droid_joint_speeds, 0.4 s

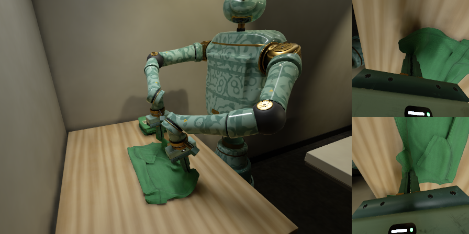R joints 88 15 -112 88 -114 81 -46, 427 -57 99, -9 -2 -100, 99 10 -10, 4. L joints 68 36 -89 90 111 -101 -5, 414 183 71, -24 1 -97, 97 -3 -24, 4. Torso joints 393. Base. Camera 717 712 560, -40 -82 -40, -90 44 0

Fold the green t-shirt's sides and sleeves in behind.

[-0.07, -0.17, -0.05, -0.42, 0.19, 0.08, -0.56, 0.95, -0.05, -0.09, -0.04, -0.18, 0.14, -0.07, -0.06, 1.00, 0.000, 0.000, 0.000, 0.000]
